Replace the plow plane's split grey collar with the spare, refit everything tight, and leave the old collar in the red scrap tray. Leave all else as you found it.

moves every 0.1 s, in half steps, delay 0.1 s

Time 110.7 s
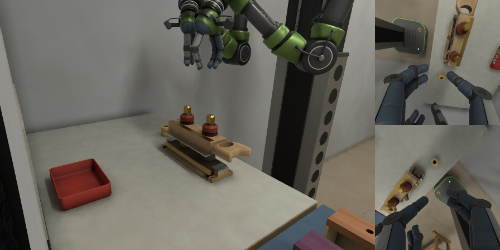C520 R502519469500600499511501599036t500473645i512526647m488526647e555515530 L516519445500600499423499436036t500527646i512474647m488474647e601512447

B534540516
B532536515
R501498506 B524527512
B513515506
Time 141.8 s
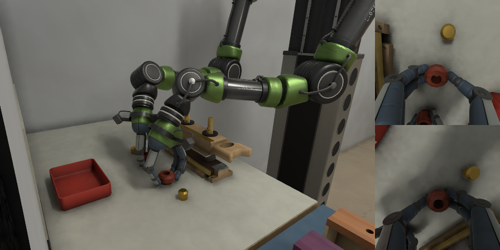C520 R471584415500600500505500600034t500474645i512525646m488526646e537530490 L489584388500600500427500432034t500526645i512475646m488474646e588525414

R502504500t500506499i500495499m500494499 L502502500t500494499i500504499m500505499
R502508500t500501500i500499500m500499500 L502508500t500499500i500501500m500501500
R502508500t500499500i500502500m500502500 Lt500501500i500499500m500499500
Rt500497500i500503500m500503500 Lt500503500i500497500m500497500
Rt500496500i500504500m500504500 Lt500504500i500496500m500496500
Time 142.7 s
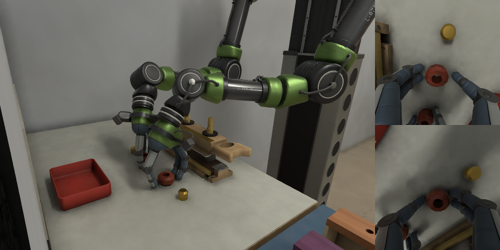C520 R471584415500600500505500600054t500464645i512535646m488535646e537530489 L489584388500600500427500432064t500541646i512461647m488460646e588525414

R502392501t500500501i500501500m500500501 L502392501t500502500i500497500m500497500
R503372505t500502500i500498500 L505372505t500497500i500502500m500503500
R503364512m500497500 L509364510502502500500i500503500
R502368532 L519368526503504497500
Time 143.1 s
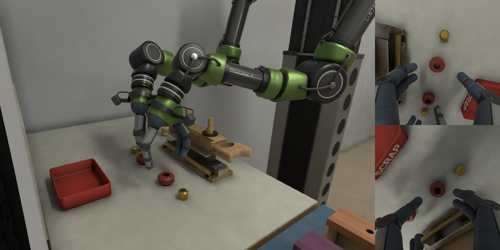C520 R471568415500600500505500600058t500462645i512537646m488537647e537530489 L490567389500600500427499432077t500547645i512453646m488453646e588525414

R502378555 L532378544505506495500
R501400586 L546402567506510490500
R501424609 L559424586506512490500
R501448628 L569448600507514488500
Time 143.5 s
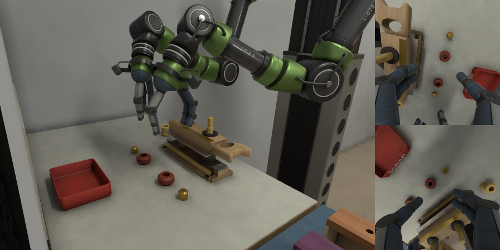C520 R471548427500600499505501600057t500463645i512537646m488536646e535530491 L495547398503600502424504435075t500547645i512455646m488454646e587525416

R503464633 L572468605509514487500
R502476631 L569494602509514487500
R503482617 L564524591510512489500
R502490582 L545564565506510492500
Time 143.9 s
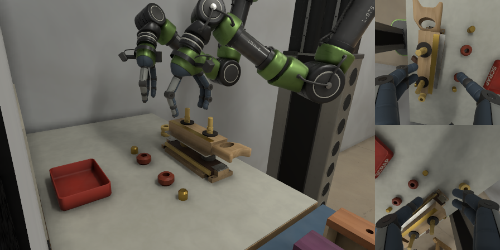C520 R471543445500600499505501600057t500463645i512537646m488536646e538531496 L505544412509599506420510441075t500547645i512455646m488455646e590526419

R503494545 L527594534
L512598514
L507584502
L504554501
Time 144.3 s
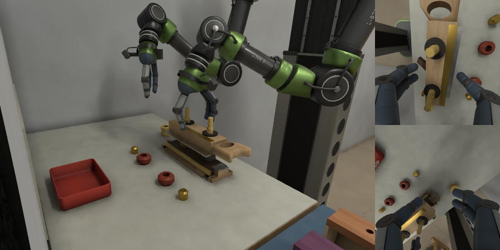C520 R471542453500600500505500600057t500463645i512537646m488536646e540531499 L509558419512599508418514444075t500547645i512455646m488455646e598529421

hold
R502498501 L502510501
hold
hold
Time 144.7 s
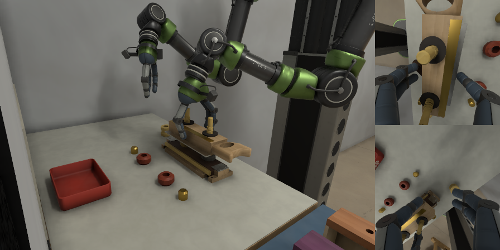C520 R471542453500600500505500600057t500463645i512537646m488536646e540531499 L509563419512599508418514444075t500547645i512455646m488455646e600530420

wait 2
L503502497500498500500t500496500i500504500m500504500
L503504497t500488500i500512500m500512500
Lt500488500i500512500m500512500
Lt500488500i500512500m500512500
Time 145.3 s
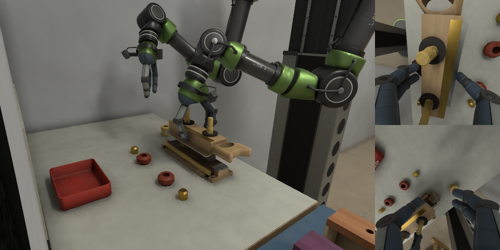C520 R471542453500600500505500600057t500463645i512537646m488536646e540531499 L509563419512599508419514443066t500542646i512459646m488459646e600530420

Lt500499500i500507500m500501500
Lt500494499i500503500m500505500
Lt500493498m500506499
Lt500493499i500503500
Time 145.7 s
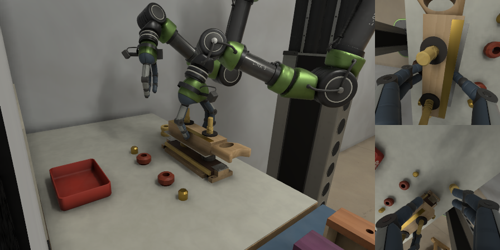C520 R471542453500600500505500600057t500463645i512537646m488536646e540531499 L509563419512599508419514443056t500536646i512463647m488462647e600530420

Lm500508499
Li500506499
Lt500493499i500507499
hold
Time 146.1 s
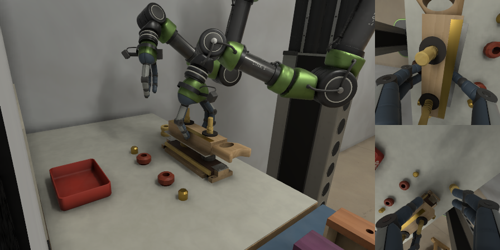C520 R471542453500600500505500600057t500463645i512537646m488536646e540531499 L509563419512599508419514443054t500534645i512464646m488463646e600530420

Lt500491498i500507499m500508499
L504502499t500490498i500508499m500509499
L504494499
L504482499t500488498i500510499m500511499
L504462499
L504442499t500486497i500511498m500511498
L504426499
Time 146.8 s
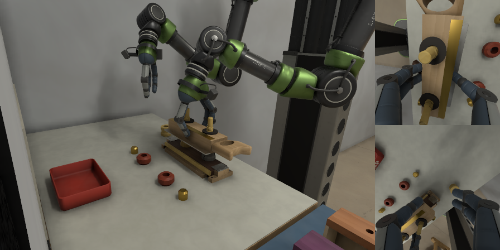C520 R470542453500600500505500600057t500463645i512537646m488536646e540531499 L509560419512599508419514443053t500534645i512464646m488464647e600530420

L504420499t500484497i500512498m500512498
L502416500
L502416500t500482496i500513498m500514498
L502420500
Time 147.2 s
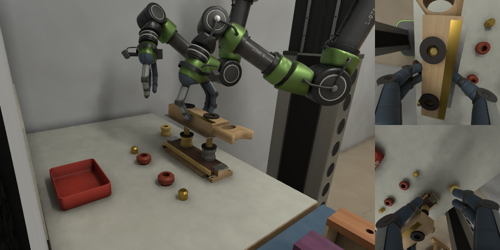C520 R471542453500600500505500600057t500463645i512537646m488536646e540531499 L509547418511599508419514443052t500534645i512464646m488464647e595528421

L502432500t500481495i500515497m500515497
L502454501
Lt500479495i500516497m500517497
hold
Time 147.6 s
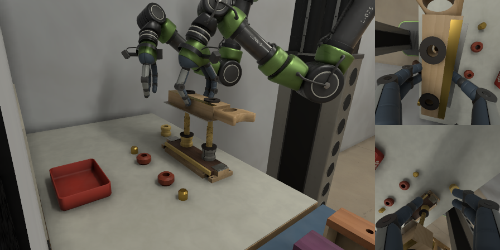C520 R470542453500600500505500600057t500463645i512537646m488536646e540531499 L509539418511599508419514443052t500534645i512464647m488464647e591527421

Lt500478494i500518496m500518496
L504496499
Lt500476493i500519496m500520496
R513498493 L508498490500496500500
R528498479 L518498473500492500500t500475492i500520495m500521495
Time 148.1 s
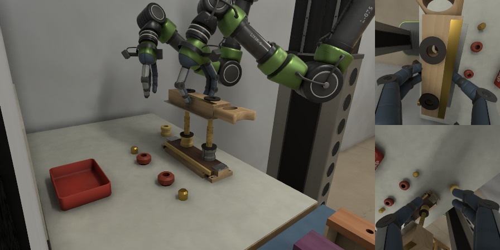C520 R471542453500600500505500600057t500463645i512537646m488536646e540531499 L510538418512599508419514443052t500533645i512464646m488464647e591526421

R551498456 L531496445500486500500
R576498433 L549496415500482502500t500473492i500522495m500522495
R594500416 L562496394500476502500
R606498407 L568498379500474500500t500472490i500523494m500524494
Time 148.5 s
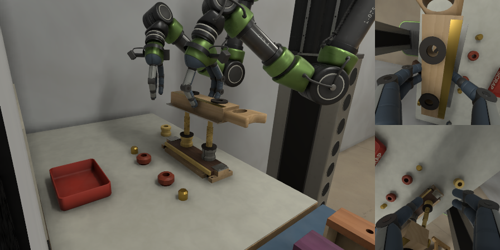C520 R478542446500600500505500600057t500463645i512537646m488536646e543532499 L514538410511599509423514437052t500533645i512464646m488464646e593527419

R612500405 L569498375498472500500
R612498404 L569498375498472500500t500471490i500525494m500525494
R612498404 L569496375498470499500
R610498404 L569496375500470498500t500469489i500526493m500526493
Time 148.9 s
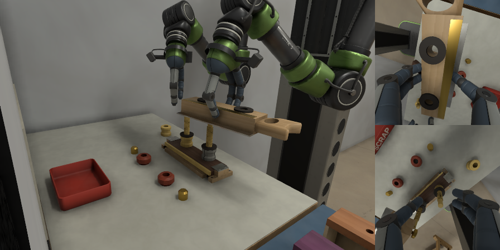C520 R496542431500600501505499600057t500463645i512537646m488536646e549532499 L525538390508599510434513426051t500533645i512464646m488464646e600530414

R610502404 L570496377500472498500
R608510406 L568496379500472500500t500468488i500527492m500528492
R591536421 L557496399498476500500
R563576449 L539498432t500466487i500529492m500529492
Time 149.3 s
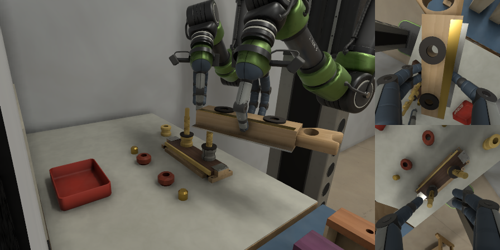C520 R513543415499600501505499600057t500463645i512537646m488536646e550532497 L536538370507599512447514417051t500533645i512464646m488464646e604530410

R533612475 L520498466
R513632495 Lt500465486i500530491m500530491
R503624503 L502496500500498498500
R501604504 Lt500464485i500531491m500531491
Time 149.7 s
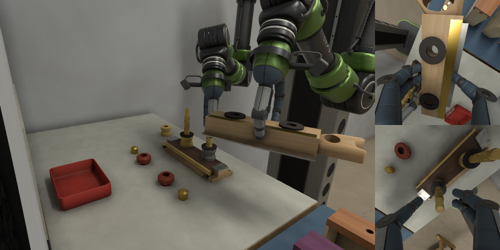C520 R518560410500600501505499600057t500463645i512537646m488536646e553533501 L539538363506599512451514414051t500533645i512465646m488465646e605530408

R501572504
R502540501 Lt500462484i500532490m500533490
hold
Lt500461483i500534489m500534489
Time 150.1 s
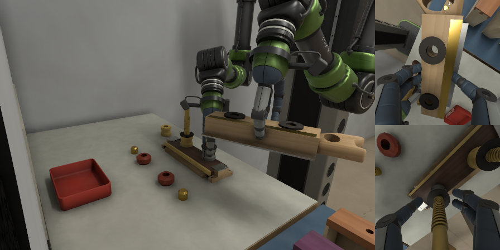C520 R518572411500600500505500600057t500463645i512537646m488536646e555533505 L539538363507599512451514414051t500532645i512464646m488464646e605530408

hold
Lt500460482i500535489m500535489
hold
hold
R500498502 L500496502
hold
R499498502
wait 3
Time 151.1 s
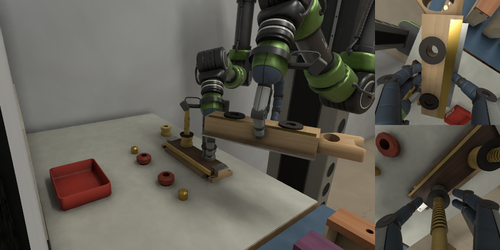C520 R518572411500600500505500600057t500463645i512537646m488536646e555533505 L539538363507599512451514414051t500532645i512465646m488465646e605530408

R502502500t500504500i500496500m500496500
R500504500t500512500i500488500m500488500
R500504500
Rt500511500i500489500m500489500
Rt500502500i500499500m500498500
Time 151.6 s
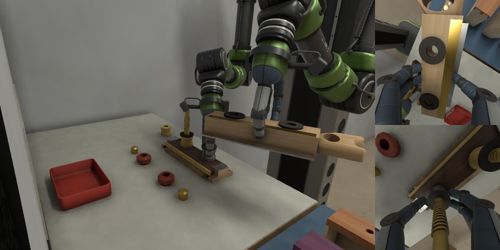C520 R518573410500600500505500600036t500473645i512526646m488526646e555533505 L539538363507599512451514414051t500532645i512465646m488465646e605530408

R502500501t500505498i500497499m500496499
Rt500508497i500494498m500493498
Rt500509497i500493498m500492498
Rt500510497i500491498m500491497
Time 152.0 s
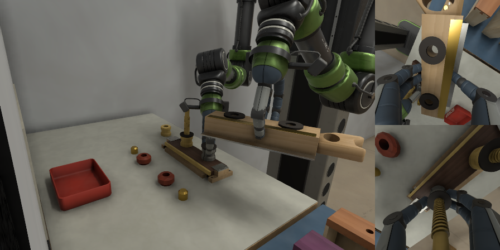C520 R518573410500600500505500600032t500476644i512525646m488524646e555533505 L539538363507599512451514414051t500532645i512465646m488465646e605530408

hold
hold
R500496502m500491498
R500480502t500510497i500491498
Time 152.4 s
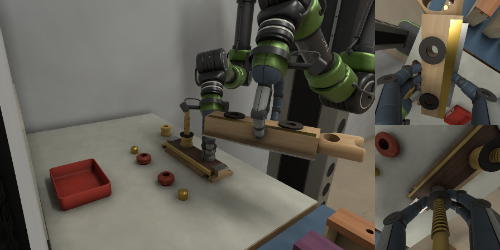C520 R518573410500600500505500600031t500476644i512524646m488524646e555533505 L539538363507599512451514414051t500532645i512465646m488465646e605530408

R500458502t500511497
R502424501
R502394501
R502372501
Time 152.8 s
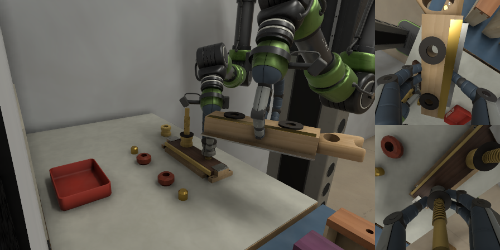C520 R518565410500600500505500600030t500477644i512524646m488524646e554533503 L539538363507599512451514414051t500532645i512465646m488465646e605530408

R498360500
R489360497500502500500
R473372490500506500500
R439420478500510500500
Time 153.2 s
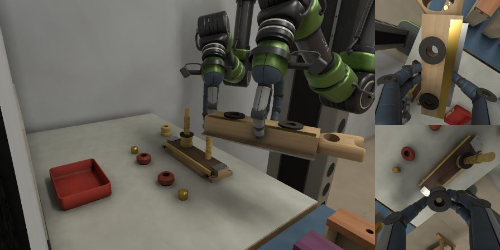C520 R518547410500600500505500600030t500477644i512524646m488524646e551532497 L539538364507599512451514414051t500532645i512465646m488465646e605530408

R405470466500514500500
R381512460502518500500
R371532456500520500500
R367538455500520500500 L501496504
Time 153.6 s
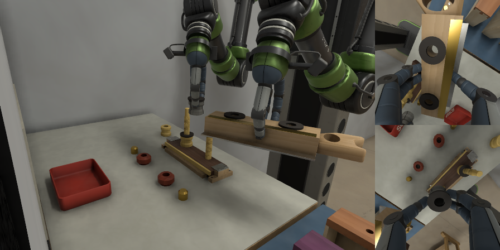C520 R505538405500600500512500599030t500477644i512525646m488524646e544530485 L539538363507599512451514414051t500532645i512465646m488465646e605530408

R367540455498520500500
R367540455499520502500
R367542455499520502500
R367544455500518502500
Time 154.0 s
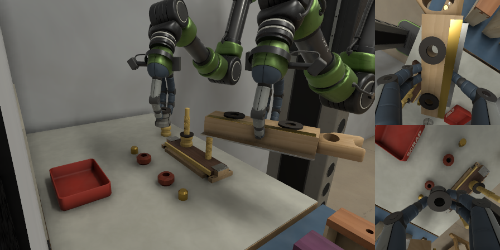C520 R484545398501600500523500597030t500477644i512525646m488524646e534526477 L539538364507599512451514414051t500532645i512465646m488465646e605530408

R367546455499518502500
R369548455499514502500
R371552456499512502500
R373554456499508502500
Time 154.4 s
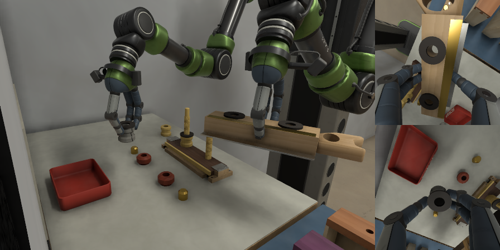C520 R460553389501600500533499594030t500477644i512525646m488524646e520517467 L539538364507599512451514414051t500532645i512465646m488465646e605530408

R380556458499506502500
R398550464
R421540473
R451526486
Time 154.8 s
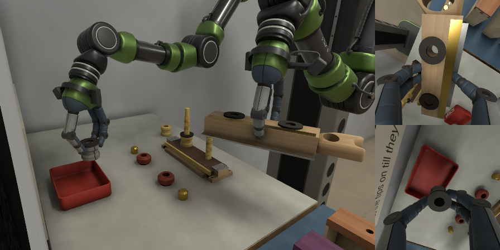C520 R443561383501600500536499593030t500477644i512525646m488524646e510509460 L539538364507599512451514414051t500532645i512465646m488465646e605530408

hold
hold
Rt500509498i500490497m500490497
hold
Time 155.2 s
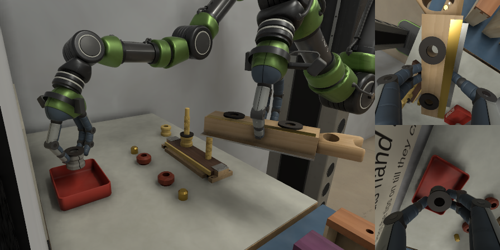C520 R437564381500600500536500593030t500477644i512525646m488524646e506503457 L539538364507599512451514414051t500532645i512465646m488465646e605530408

hold
hold
R505512497
R506528492
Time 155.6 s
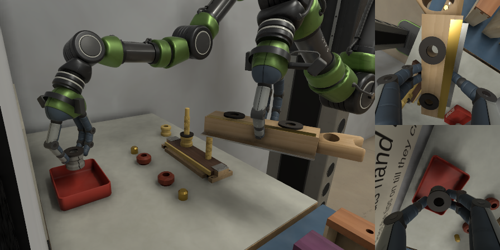C520 R437565381500600500536500593031t500476645i512524646m488523646e506503457 L539538364507599512451514414051t500532645i512465646m488465646e605530408

R506546492
R505556497
R504558499
R504550501
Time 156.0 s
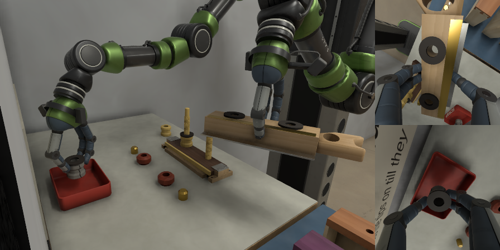C520 R437571379500600500536500593031t500476645i512524646m488523646e505502456 L539538364507599512451514414051t500532645i512465646m488465646e605530408

R502532501
hold
hold
hold
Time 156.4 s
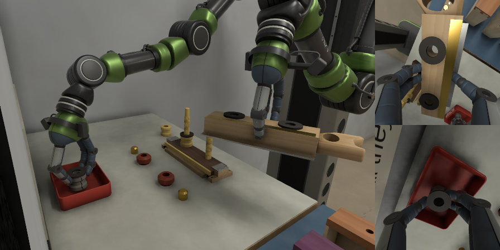C520 R437578379500600500536500593031t500476645i512524646m488523646e504500455 L539538364507599512451514414051t500532645i512465646m488465646e605530408

hold
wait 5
R503500503t500506499i500496499m500496499
R503504503t500501500i500499500m500499500
Rt500499500i500502500m500502500
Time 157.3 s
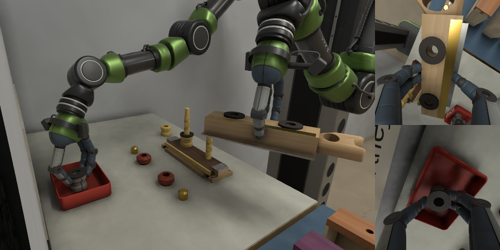C520 R437578379500600500536500593032t500475645i512524646m488524646e504500455 L539538364507599512451514414051t500532645i512465646m488465646e605530408

Rt500497500i500503500m500503500
Rt500496500i500504500m500504500 Lt500461483i500535488m500535488
R503496503t500492500i500508500m500508500
R502486501t500493500i500506500
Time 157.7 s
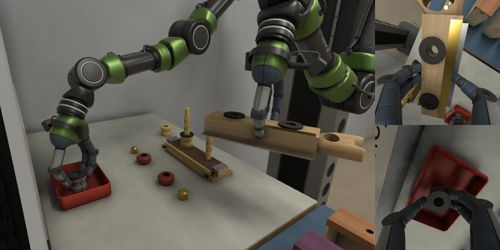C520 R437579379500600500536500593041t500470645i512529646m488528646e504500455 L539538364507599512451514414051t500532645i512465646m488465646e605530408

R503476503m500505500
R503476503i500502500m500503500
Rt500499500
R503492503
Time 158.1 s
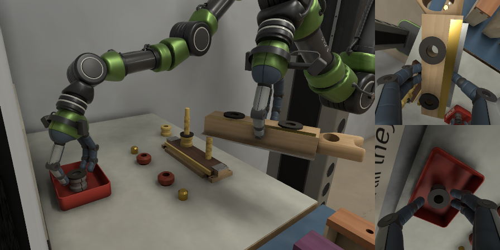C520 R437576379500600500536500593050t500466645i512533646m488533646e504501455 L539538364507599512451514414051t500532645i512465646m488465646e605530408

hold
R502496501
hold
R502498501t500508500i500492500m500492500
R504504501t500501500i500499500m500499500
R504506501t500505499i500497500m500496500
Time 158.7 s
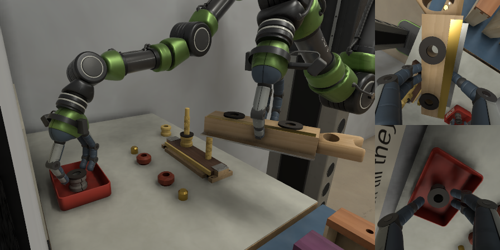C520 R437576379500600500536500593048t500467645i512532646m488532646e505501455 L539538364507599512451514414051t500532645i512465646m488465646e605530408

Rt500505500i500496500m500496500
R505502503t500504500
Rt500504501i500496501m500496501
Rt500499500i500501500m500496500
